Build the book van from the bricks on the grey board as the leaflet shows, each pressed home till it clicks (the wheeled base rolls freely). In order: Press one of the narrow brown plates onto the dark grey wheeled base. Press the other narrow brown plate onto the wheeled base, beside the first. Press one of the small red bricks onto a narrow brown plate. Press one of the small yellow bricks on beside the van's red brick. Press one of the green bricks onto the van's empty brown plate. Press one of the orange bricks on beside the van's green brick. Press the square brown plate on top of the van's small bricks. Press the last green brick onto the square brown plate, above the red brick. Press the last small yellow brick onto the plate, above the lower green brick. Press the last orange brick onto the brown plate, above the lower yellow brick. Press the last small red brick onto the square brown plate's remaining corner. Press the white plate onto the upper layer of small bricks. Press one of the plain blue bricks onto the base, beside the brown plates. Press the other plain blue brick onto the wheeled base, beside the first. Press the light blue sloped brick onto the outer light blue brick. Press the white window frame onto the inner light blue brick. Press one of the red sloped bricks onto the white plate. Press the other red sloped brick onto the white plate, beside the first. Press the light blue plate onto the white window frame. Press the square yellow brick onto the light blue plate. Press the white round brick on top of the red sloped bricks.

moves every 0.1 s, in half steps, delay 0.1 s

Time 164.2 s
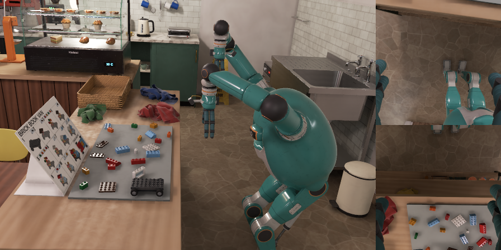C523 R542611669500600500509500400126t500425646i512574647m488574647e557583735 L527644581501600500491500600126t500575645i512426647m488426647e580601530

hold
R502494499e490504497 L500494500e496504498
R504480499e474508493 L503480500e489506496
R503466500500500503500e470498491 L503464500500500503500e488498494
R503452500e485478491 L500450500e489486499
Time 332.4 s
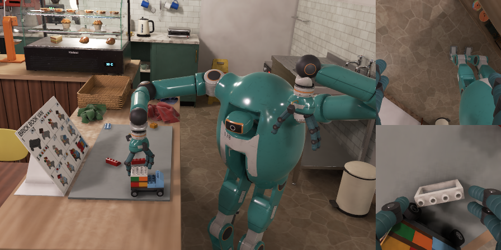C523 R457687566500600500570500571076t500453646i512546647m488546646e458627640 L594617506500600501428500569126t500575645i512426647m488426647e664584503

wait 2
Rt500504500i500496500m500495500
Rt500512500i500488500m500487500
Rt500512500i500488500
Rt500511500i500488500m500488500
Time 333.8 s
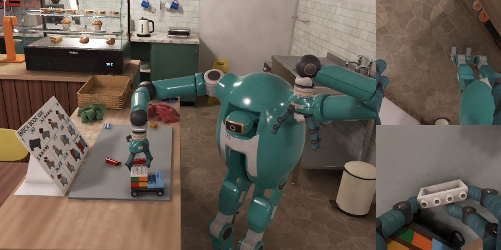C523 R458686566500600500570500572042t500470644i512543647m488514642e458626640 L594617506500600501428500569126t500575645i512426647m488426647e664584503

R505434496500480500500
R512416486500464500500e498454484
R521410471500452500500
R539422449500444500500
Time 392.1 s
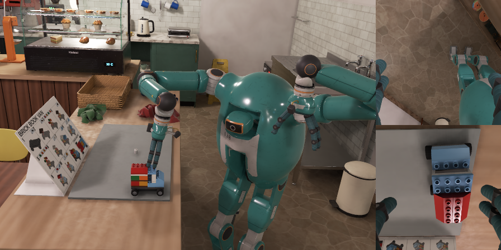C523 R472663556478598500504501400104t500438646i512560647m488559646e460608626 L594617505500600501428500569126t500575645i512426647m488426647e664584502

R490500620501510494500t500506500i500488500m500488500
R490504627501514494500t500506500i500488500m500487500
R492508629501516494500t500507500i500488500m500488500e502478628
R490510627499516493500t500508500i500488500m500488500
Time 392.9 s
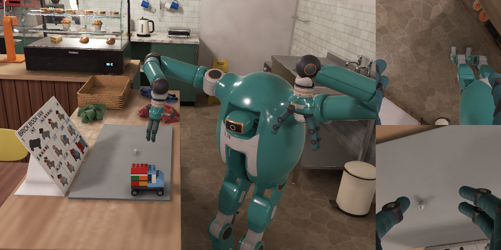C523 R468666612487599503481500402059t500457646i512533647m488532647e467597683 L594617506500600501428500569126t500575645i512426647m488426647e664584502

R490516627499520493500t500511500
R492516626499520493500t500502500i500497500m500497500
R491516624498520494500t500511498i500489498m500490498
R489518625498518494500t500503500i500498500m500499500e608444560
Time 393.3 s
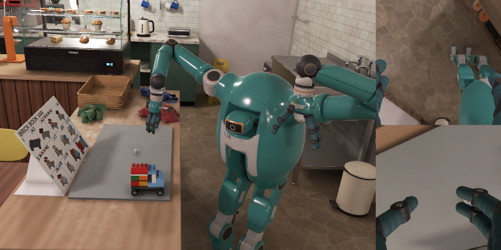C523 R466670640493600503467500406045t500466646i512528646m488528646e488583704 L594617506500600501428500569126t500575645i512426647m488426647e664584502

R490518627498518494500t500512498i500494499m500494499e601456545
R491518624496518495500t500500501i500505501m500504501e589462532
R490518627498516497500e577470523
R492522629499514496500t500496501
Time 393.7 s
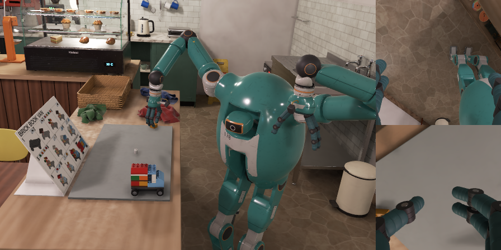C523 R464674668497600501455500411040t500471646i512528647m488528646e509574712 L594617506500600500428500569126t500575645i512426647m488426647e664584502

R492522626499514496500t500498500i500502500
R491518619499512498500
R495518603499508498500m500501500
R496514579502504499500
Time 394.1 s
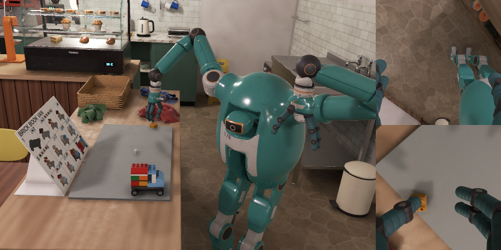C523 R463679694500600499447499415044t500469646i512530647m488529647e517573715 L594617506500600501428500569126t500575645i512426647m488426647e664584502

R496510554502502499500
R498504530
R499502511
hold
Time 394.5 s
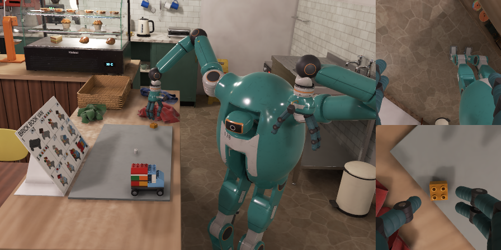C523 R463680702500600500446500416044t500469646i512530647m488530647e518574715 L594617506500600501428500569126t500575645i512426647m488426647e664584502

hold
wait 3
R499498498
hold
hold
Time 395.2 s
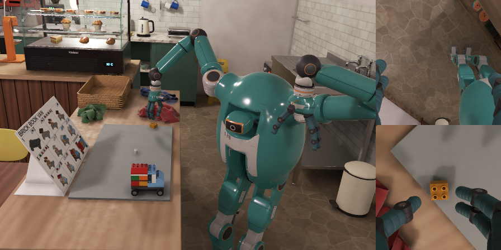C523 R462680702500600500446500416044t500469646i512530647m488530647e518574715 L594617506500600501428500569126t500575645i512426647m488426647e664584502

hold
R496524501e487512503
R494548502
R496550501
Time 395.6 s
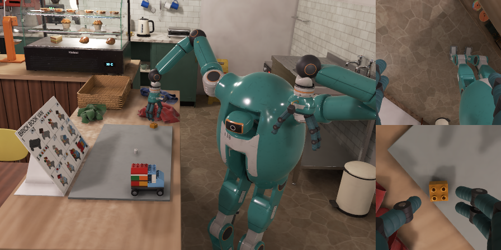C523 R462685702500600500446500416044t500469646i512530647m488530647e514576715 L594617505500600501428500569126t500575645i512426647m488426647e664585502

R497540500
R500528500
R500516500
R501508502
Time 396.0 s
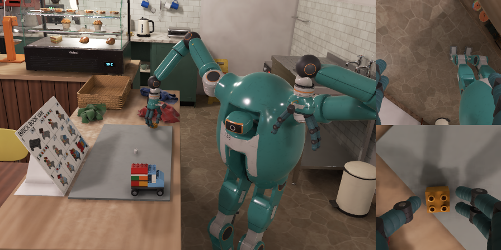C523 R461692702500600500446500416044t500469646i512530647m488530647e509578715 L594617506500600501428500569126t500575645i512426647m488426647e664584502

hold
R500500500
hold
Rt500505500i500496500m500496500
Rt500512500i500488500m500488500
Rt500512500i500488500m500488500
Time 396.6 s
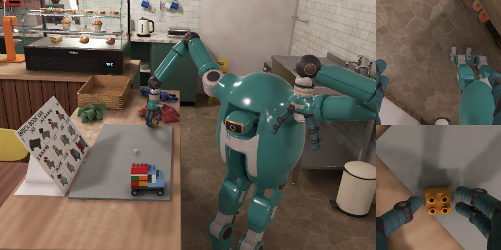C523 R461692702500600500446500416039t500471646i512528647m488528647e509578715 L594617506500600501428500569126t500575645i512426647m488426647e664585502

Rt500512500i500488500m500488500
Rt500505498i500497499m500497499
Rt500515493i500490495m500490495
Rt500524488i500482492m500482492
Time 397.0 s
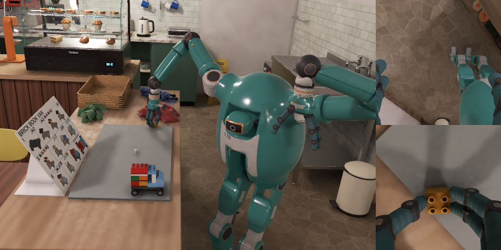C523 R461692702500600500446500416028t500477647i512522648m488522648e509578715 L594617505500600501428500569126t500575645i512426647m488426647e664584502

Rt500525488i500480492m500480492
R500498500t500526488i500479492m500479492
R500488497
R501480489
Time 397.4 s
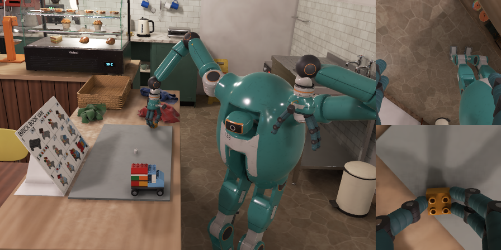C523 R461692702500600500446500416025t500479645i512522646m488522646e510578715 L594617506500600501428500569126t500575645i512426647m488426647e664585502

R501474466500498500500
R504470441500496500500
R507470415500494500500
R508470397500492500500
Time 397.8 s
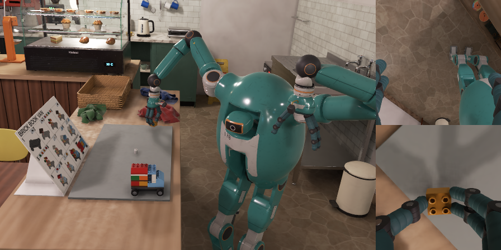C523 R462686693500600500448500415025t500479645i512522646m488522646e511575713 L594617506500600501428500569126t500575645i512426647m488426647e664584502

R508472387500488500500e475508494
R509472381499486498500
R509474379499486498500
R510476377499486498500
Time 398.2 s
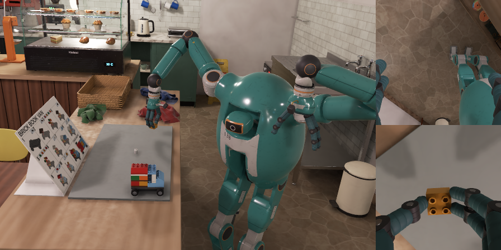C523 R464679667500600500456500410025t500479645i512522646m488522646e502578711 L594617506500600501428500569126t500575645i512426647m488426647e664584502

R509476379500484500500
R509476379500482500500
R509476379499482498500
R509478379499482498500
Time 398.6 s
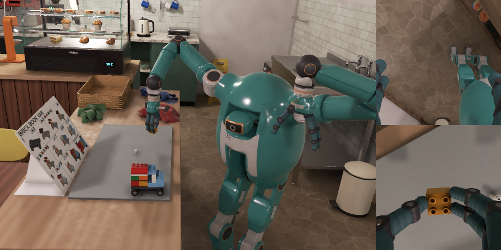C523 R466674640500600501468501405025t500479645i512522646m488522646e484586702 L594617506500600501428500569126t500575645i512426647m488426647e664584502

R509480379498482501500
R510480377498482501500
R510480377500482500500e426542396
R510480377500482500500
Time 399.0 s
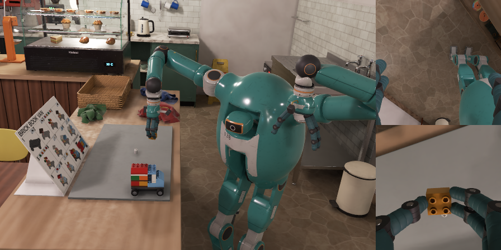C523 R468669612500600500481500402025t500479645i512522646m488522646e466597682 L594617506500600501428500569126t500575645i512426647m488426647e664584502

R510480377498482501500
R512484379500484500500
R510484377500486500500
R512484376498486501500
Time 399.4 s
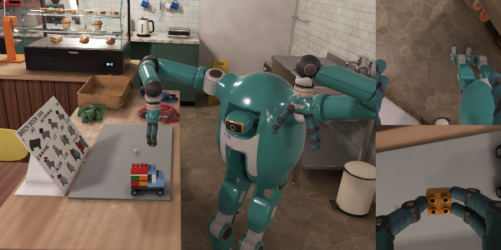C523 R470665585500600500493500400025t500479645i512522646m488522646e457604655 L594617506500600501428500569126t500575645i512426647m488426647e664584502

R512486376498486501500e499508376
R512488379498488501500e510502380
R512492392498490501500
R508494410498492501500
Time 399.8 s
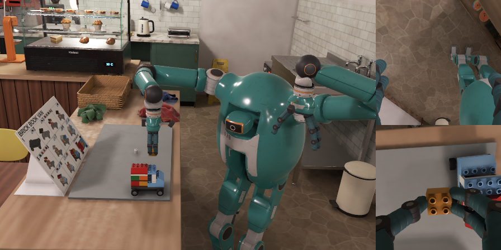C523 R473662558500600500503500400025t500479645i512522646m488522646e459605628 L594617505500600501428500569126t500575645i512426647m488426647e664584502

R506502437
R505506461498498501500
R501504482
hold
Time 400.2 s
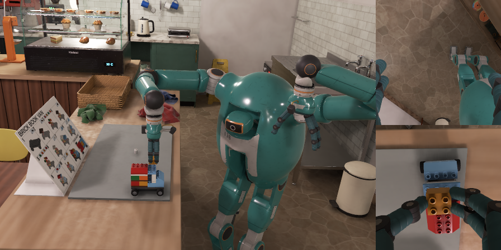C523 R474662545500600500506500400025t500479645i512522646m488522646e462606619 L594617505500600501428500569126t500575645i512426647m488426647e664584502

R500500500
hold
R500502500
R498508501497500500500
R497516502494498499500
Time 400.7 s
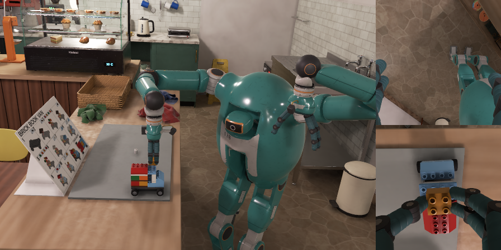C523 R474663545500600500506500400025t500479645i512522646m488522646e462607619 L594617506500600501428500569126t500575645i512426647m488426647e664584502

R497520502496498498500
R497520500
R499516498
R499510498
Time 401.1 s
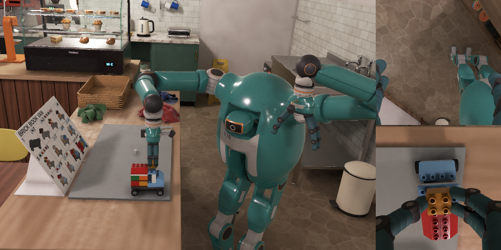C523 R474667545501600497507497400025t500479645i512522646m488522646e461609620 L594617506500600501428500569126t500575645i512426647m488426647e664584502

hold
R498502501
hold
hold
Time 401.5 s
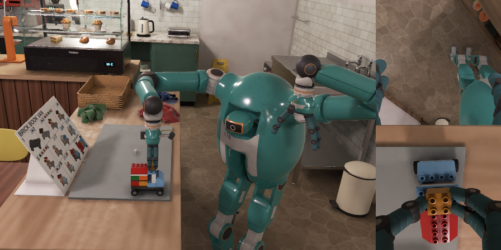C523 R473668545501600497507497400025t500479645i512522646m488522646e461610620 L594617506500600501428500569126t500575645i512426647m488426647e664584502

R501500502
R500498503
R498500501
hold
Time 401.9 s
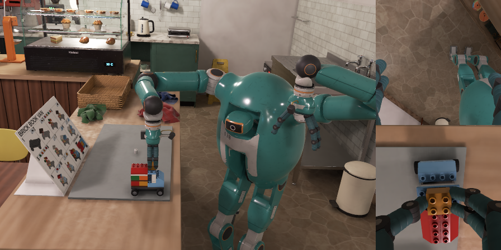C523 R473667546501600498507498400025t500479645i512522646m488522646e461610621 L594617506500600501428500569126t500575645i512426647m488426647e664584502

R500502500t500524489i500478492m500478492
hold
hold
R500502500
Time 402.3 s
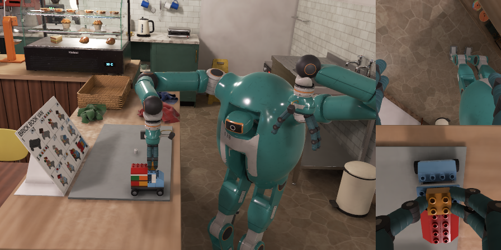C523 R473668546501600497507497400025t500479645i512522646m488522646e461610621 L594617506500600501428500569126t500575645i512426647m488426647e664584502

R500506500
R500510500
R500516500
R500520500
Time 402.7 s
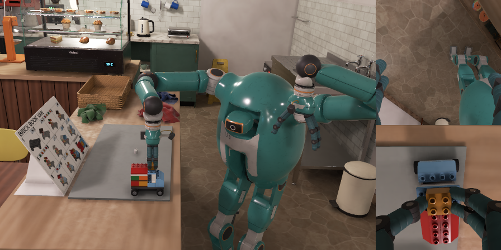C523 R473668546500600497507497400025t500479645i512522646m488522646e461610621 L594617506500600501428500569126t500575645i512426647m488426647e664584502

R500520500
R500518500
R500518500
Rt500526489i500479493m500479493
hold
R500516500t500520492i500484495m500484495
R500508500t500507498i500494499m500494499
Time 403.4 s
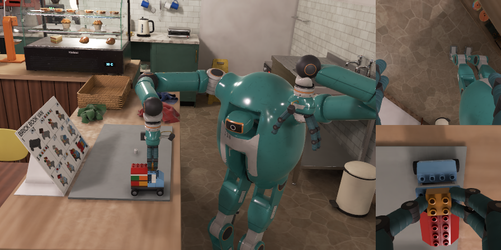C523 R473669546500600497507497400025t500479645i512521646m488521646e461611621 L594617506500600501428500569126t500575645i512426647m488426647e664584502

R500500500t500499500i500501500m500501500
R500498500t500498500i500502500m500502500
R500492500t500497500i500503500m500503500
R500474500t500497500i500504500m500504500
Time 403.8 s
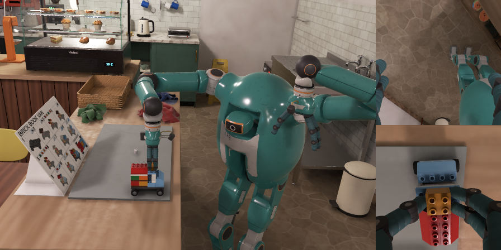C523 R473669545501600498507498400030t500476645i512524646m488524646e461610620 L594617505500600501428500569126t500575645i512426647m488426647e664584502

R500462500t500489500i500511500m500511500
R500472500
R500488500t500492500
hold
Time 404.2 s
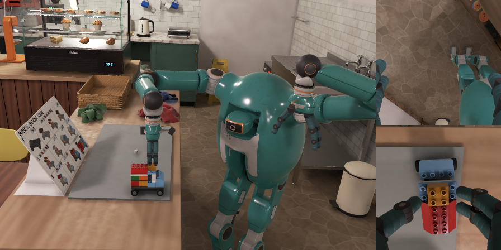C523 R473662546501600497507497400050t500466645i512533647m488533647e461607621 L594617506500600500428500569126t500575645i512426647m488426647e664584502

hold
R500500500
hold
R500500503t500504500i500496500m500496500
R494496518t500511500i500488500m500488500e495490519
R487494538t500511500i500488500m500488500e490488539
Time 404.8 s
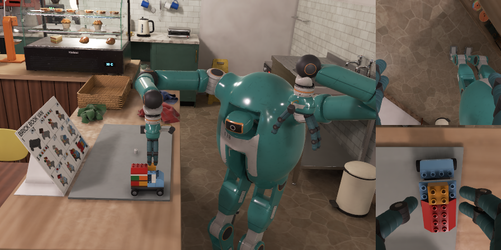C523 R473662546501600497507497400049t500467645i512533647m488533647e461606622 L594617505500600501428500569126t500575645i512426647m488426647e664584502

R478500563t500502500i500498500m500498500e483494562
R470512585t500511497i500492498m500492498e480500584
R465520601502498499500t500501500i500498500m500498500e484502599
R461522609502498499500t500510497i500491498m500491498e492498610
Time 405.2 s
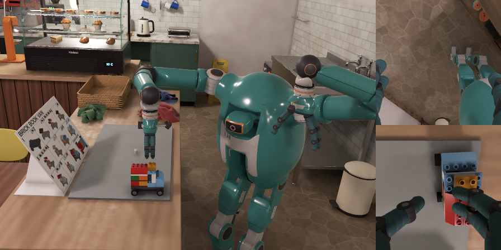C523 R469662559500600497507497400033t500475645i512525646m488525646e458606634 L594617505500600501428500569126t500575645i512426647m488426647e664585502

R461530612t500499502i500499501m500499501e501496611
R461532612t500505499i500496499m500496499
R461532612503498500500t500496502i500502501m500502501
R461532609t500498501
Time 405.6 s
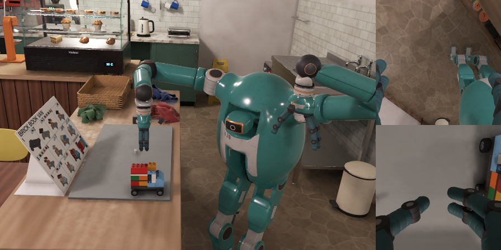C523 R459669587500600498508498400021t500481644i512519646m488519646e459604665 L594617506500600501428500569126t500575645i512426647m488426647e664584502

R461534609
R462534606503500500500
R466530596
R472526581
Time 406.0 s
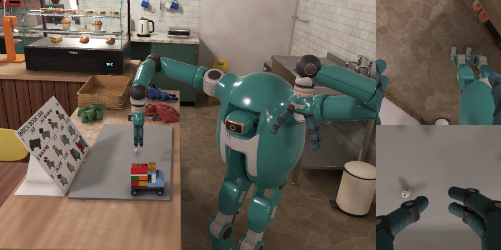C523 R450676611500600500509500400025t500478645i512521646m488521646e466600684 L594617506500600501428500569126t500575645i512426647m488426647e664584502

R479518557
R487512535
R494506518
R498502504500498500500
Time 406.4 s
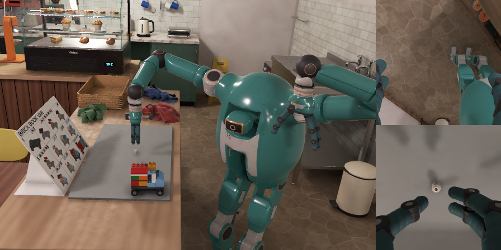C523 R446680622500600500509500400025t500478645i512521646m488521646e470598689 L594617506500600501428500569126t500575645i512426647m488426647e664584502

R500500500
hold
R500504500
R500526497
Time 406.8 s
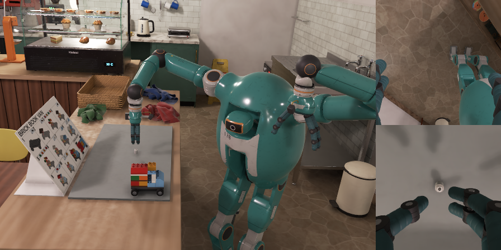C523 R446680622500600500510500400025t500478645i512521646m488521646e470598689 L594617506500600501428500569126t500575645i512426647m488426647e664584502

R500546497
R502550499
R500542500
R500528500
